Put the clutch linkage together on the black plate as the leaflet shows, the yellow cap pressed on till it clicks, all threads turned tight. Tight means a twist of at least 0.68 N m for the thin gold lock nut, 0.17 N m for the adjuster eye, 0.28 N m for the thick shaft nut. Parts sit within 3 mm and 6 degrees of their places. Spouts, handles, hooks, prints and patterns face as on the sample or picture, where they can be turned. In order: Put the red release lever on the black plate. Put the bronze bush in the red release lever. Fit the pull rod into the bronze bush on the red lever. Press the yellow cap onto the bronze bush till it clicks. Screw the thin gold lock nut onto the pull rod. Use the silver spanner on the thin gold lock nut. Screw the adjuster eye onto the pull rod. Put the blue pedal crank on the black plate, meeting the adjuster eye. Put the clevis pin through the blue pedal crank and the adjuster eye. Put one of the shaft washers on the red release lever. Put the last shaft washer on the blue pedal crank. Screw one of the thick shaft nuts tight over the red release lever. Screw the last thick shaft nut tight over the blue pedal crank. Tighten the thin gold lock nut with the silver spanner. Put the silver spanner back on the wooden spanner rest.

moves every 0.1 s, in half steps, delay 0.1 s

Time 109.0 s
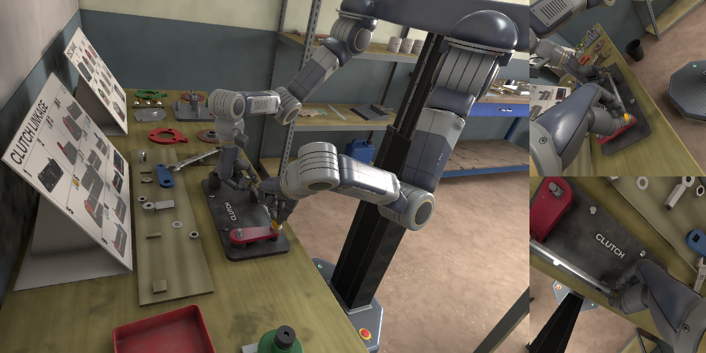C531 R508622440570566526438575476008t516530626i516559625m507545563r490543556l478541551e527583499 L526615398498600502535502406001t515461624i524444626m506446622r490458560l478460554e595596398

Rt500499500i500501500
Rt500498500i500502500
Rt500497499i500503499
Rt500495499i500505500m500500502r500499501l500499501
Rt499497499i499506500r500499502l501498503
Rt499499499i499503500m500498507r500498506l500498505
R500500500500500504500t499501499i499501500m500498508r500499504
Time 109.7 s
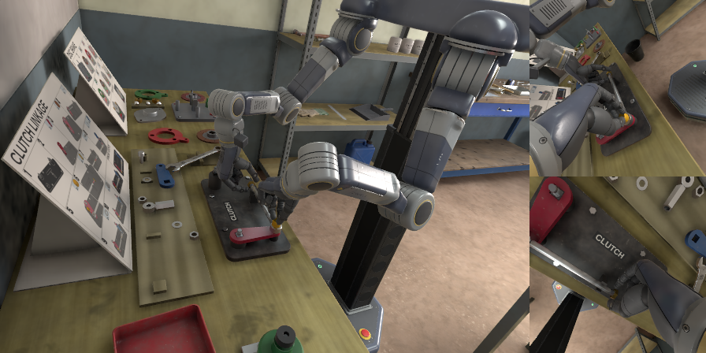C531 R508622440570566526439575476016t516525625i516566625m507545564r490542557l479540553e527583499 L526615398498600502535503406001t515461624i524444626m506446622r490458560l478460554e595596398

R503498501494500518500t500502500m499499508r500499507
R505496502488500533500r500499505l501500502
R508494503482500546500
R508494503480502556500m500500502l501500502
R510496504479502558500r500500501l500500502e557544554
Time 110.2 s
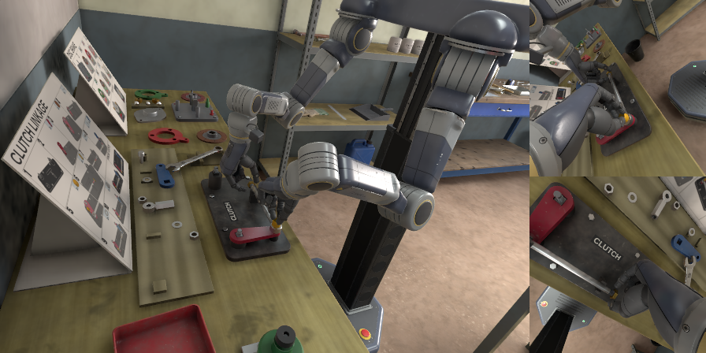C531 R508622440549586518420552469013t515527625i515567625m506543573r490540565l479539557e536592508 L526615398498600502535503406001t515461624i524444626m506446622r490458560l478460554e595596398

R512496504479500558500
R512498504479500558500l500500502
R510498503479500558500m500501500
R510500503479500558500
R510502504479502560500
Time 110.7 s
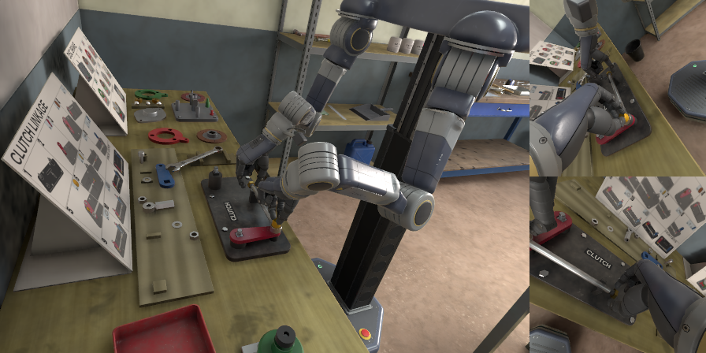C531 R508622440496600497407495465014t515527625i515567625m506543574r490540566l479539560e561602523 L526615398498600502535503406001t515461624i524444626m506446622r490458560l478460554e595596397

R510502504479502560500
R510502503479500560500
R508508503480500558500e588484535
R510512503482500555500e537488537
R508514503482500555500e500494530
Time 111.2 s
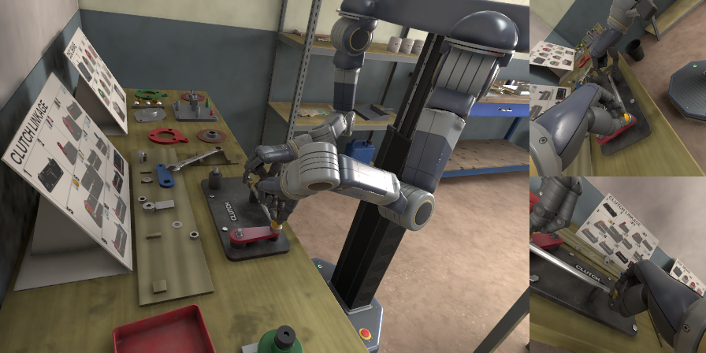C531 R509621441445581479424441472014t515527625i515567625m506544574r490540566l479539560e588600533 L526615398498600502535503406001t515461624i524444626m506446622r490458560l478460554e595596397

R505512502480500558500e480500515
R504510500479500558500
R504508500478500557500
R504504498481500549500
R501504497487500536500
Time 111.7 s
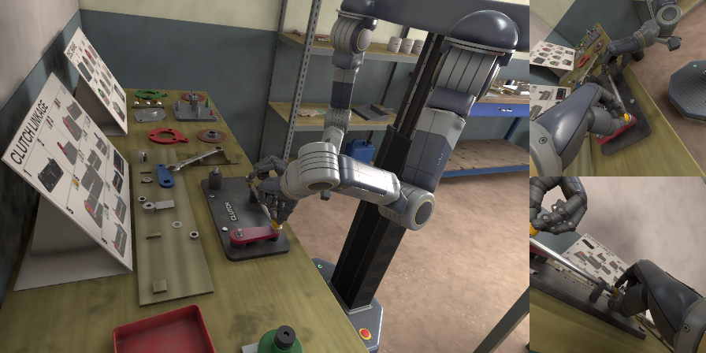C531 R510623441415542468461409486014t515527625i515567625m506544574r490540566l479539560e582601533 L526615398498600502535502406001t515461624i524444626m506446622r490458560l478460554e595596397

R501502497493500520500
hold
hold
R498500501
Rt500505500i500497501
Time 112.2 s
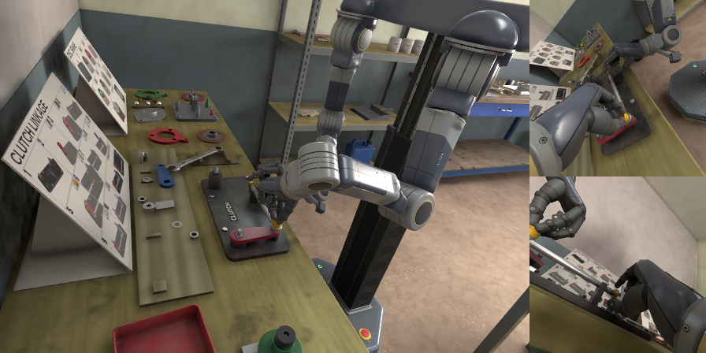C531 R510622441409524466478403492014t515527625i515567625m506544574r490540566l479539560e576602529 L526615398498600502535503406001t515461624i524444626m506446622r490458560l478460554e595596397

R500502500499500503500t500506500
R500502500498500505500t500506500i500495500
R499500498498500505500t500500499i501493500
Ri501493499
Rt500506499i500496499
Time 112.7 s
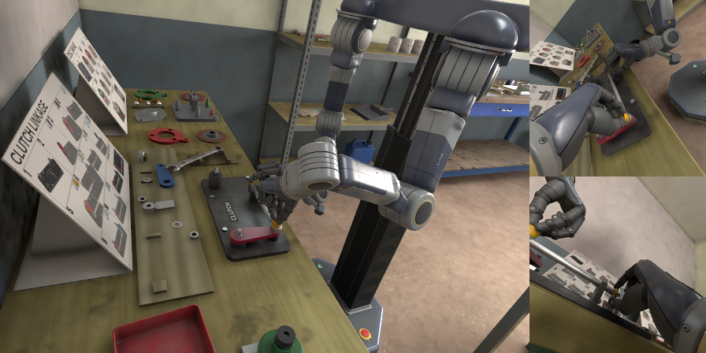C531 R510622441408521465481402493008t515530625i516562626m506544574r490540566l479539560e574602528 L526615398498600502535503406001t515461624i524444626m506446622r490458560l478460554e595596397

R500500500501500497500t501516496i501491496m500500498r500500498l500500498
R500500500505500487500t502523494i502485494m500500497r500500497l501500497
R497496499509500475500t502523492i503481492
R496492500515500462500m500500497r500500497l501501497
R496490500519500451500m500500497r500500497
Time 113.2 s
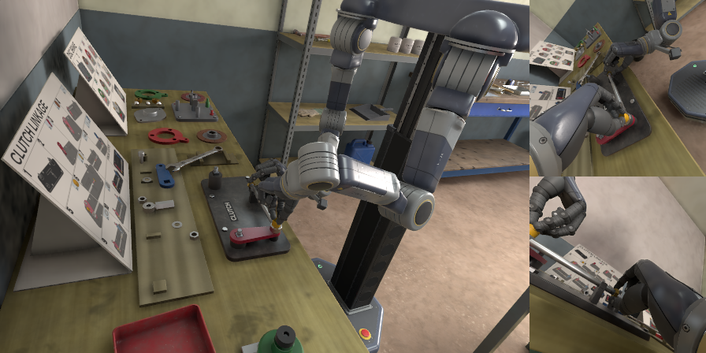C531 R510623441412535467467406488006t515532625i516560625m506544572r490540563l479539557e578602531 L526615398498600502535503406001t515461624i524444626m506446622r490458560l478460554e595596397

R493492499519500447500t502522492i503482493m500500497l500500498
R493492499518500445500i503483494m500500497r500500497l500500498
R493492499519500447500
R490492497520500449500m500500497r500501497l500501498
R490494496521500446500
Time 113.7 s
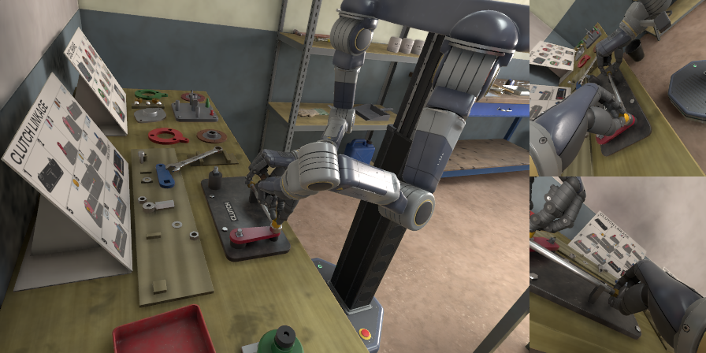C531 R509622441444580479425440473006t516531625i516560625m506544567r490540559l479540554e585600533 L526615398498600502535503406001t515461624i524444626m506446622r490458560l478460554e595596397

R490496497520500444500m500500497r500501498l500501498
R491498495520498444500
R493498494520498444500i503483493m500500497r499501498l500501498
R493500494522498443500
R491500495522498443500
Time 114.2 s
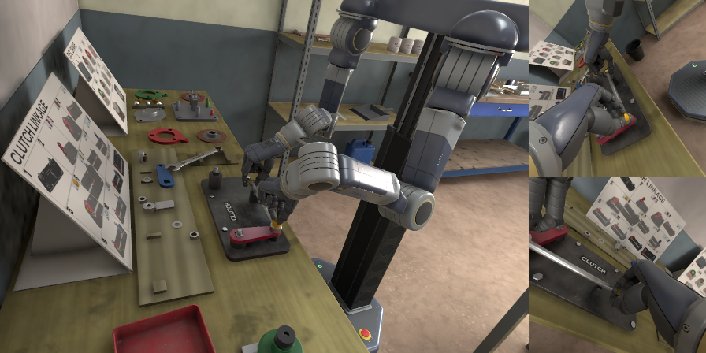C531 R508622441491600496407491465001t515535623i516558624m507544563r490542556l478542551e562602521 L526615398498600502535502406001t515462624i524445626m506446622r490458560l478460554e595596397

R491500495520498444500 Lr500500499l501499499
R491500495520500444500
R491502495520500444500
R491504495518500445500t502514495i502488496m500501500r500501500
R492504497518500445500
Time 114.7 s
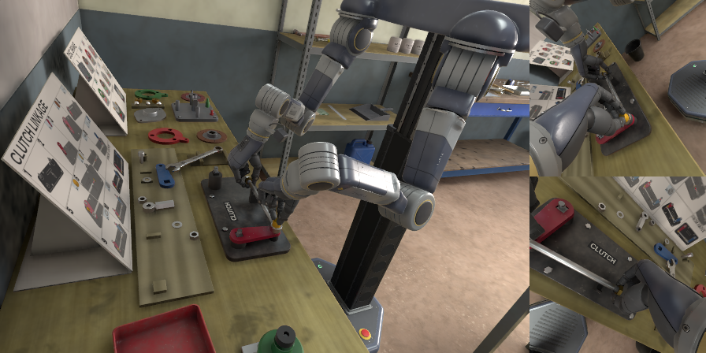C531 R508622440542589516416545468000t516540622i517553623m507544563r490542556l478542551e539593506 L526615398498600502535502406001t515462624i524445626m506447622r490458559l479459553e595596397

R492506497519500447500
R494506496517500456500t502513495
R497504497512500467500i502489496 Lt500494498
R497502499506500482500
Rt502511496 Ll500500499
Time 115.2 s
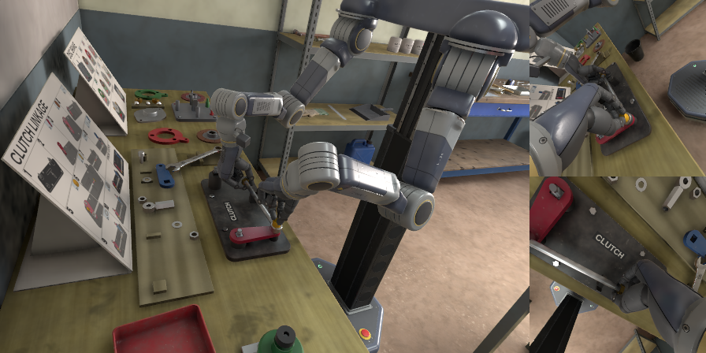C531 R508622440570566526438575476000t516542622i518553623m507545563r490543556l478542551e529584497 L526615398499600502535502406001t515462624i524445626m506447622r490458559l479459553e595596397

R500500500500500500500t501512496i501488495
hold
Rt501510496i501490496
Rt501504499i501496499 Ll501500501
Rt501499500i501501500
Rt500498500i500502500
Rt500497500i500503500
Rt500496500i500504500
Rt500491501i499508501m500499505r500498503l500499501 Lt500493498i499503498
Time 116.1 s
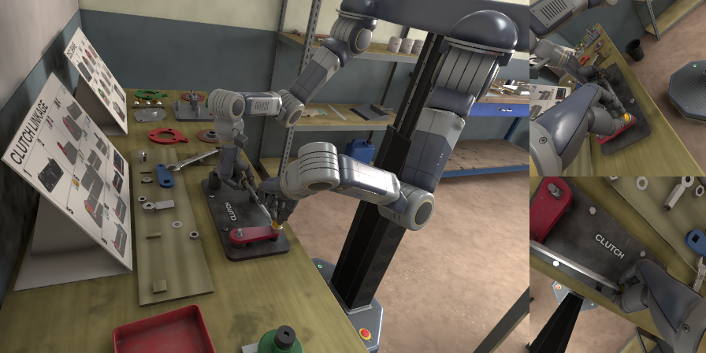C531 R508622440570566526438575476000t516540622i518556624m507545563r490543556l478542551e529584497 L526615398498600502535502406001t515462624i524445626m506447622r490458559l479459553e595596398

Rt500490501i498510501m500499506r500498506l501498505 Lt500492498i499504498m500499502
Rt500491502i497509501m500500506r500498506l500499504 Lt501491497i499505498r500499499l500500499
Ri497507500m500500506r500500503l500499503 Lt501491497m500500501r500499498
Rt499497501i497504500m500499505r500500502l501498503 Lt501490497i499506498m500501501
R501498502496500512500i499500500r500500502l501498503 Lt501489496i498507497l500499499
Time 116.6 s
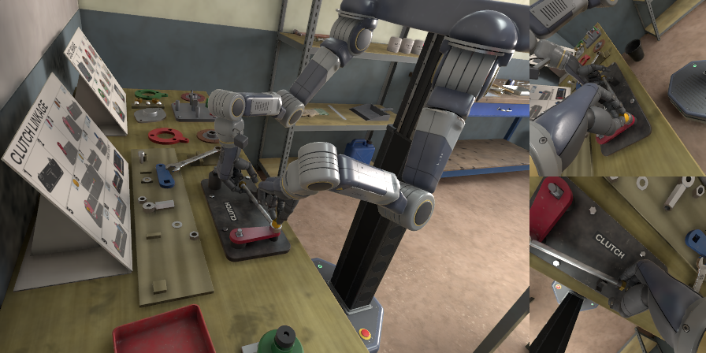C531 R508622440570566526439575476014t515528624i515570625m507544571r490540562l478540555e529584497 L526615398498600502535502406000t516460623i524444625m506446622r490457558l478459552e595596398

R503496503490500528500i500497500m500500502 Lr500500499
R506494504484500541500i501496500r500500502l500500502
R508494503480500551500r500500502 Li499508497l500500499
R510494503479502558500i500497500m499500501r500500502
R512494502479500558500i500497500l500501501 Lt501489496m500501501r500499499
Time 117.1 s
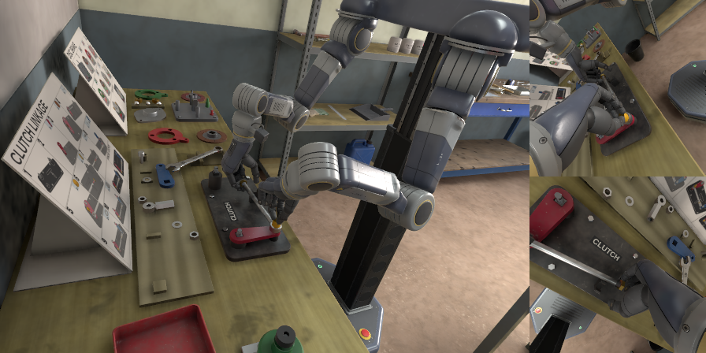C531 R508622440548586518420551469014t515527624i515569626m507544573r490540565l479538559e537592505 L526615398498600502535502406000t515460623i524444625m506446622r490457557l478458551e595596397

R512496504479500558500i500496500 Lt500494498i499505499m500498502l501500500
R512498504479500558500i500496499 Lt500496499i499504499r500500502l501501502
R510498504477500559500 Lr500501503l501501503
R510500504477500561500
R510502504479502560500 Lr500501502
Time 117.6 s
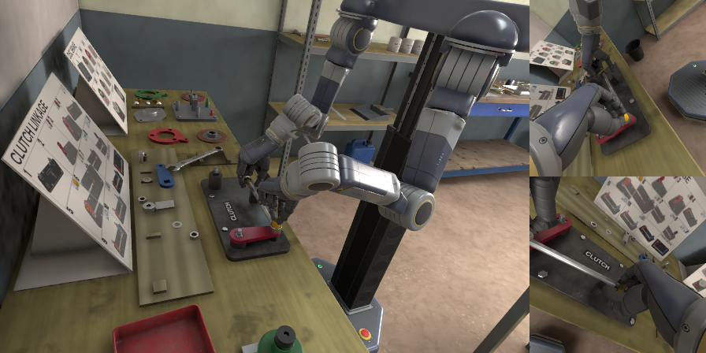C531 R509622441489599495407488465013t515527624i515566625m506543574r490540566l478539560e567602523 L526615397499600502535502406000t515460623i524446625m506447622r490458558l479459553e595596397

R510504504479502560500
R510506503479500558500i500500501
R510510503482500555500e556488537
R508512503482500555500i500501500e519494531
R505514502480500558500t501501500e495498519
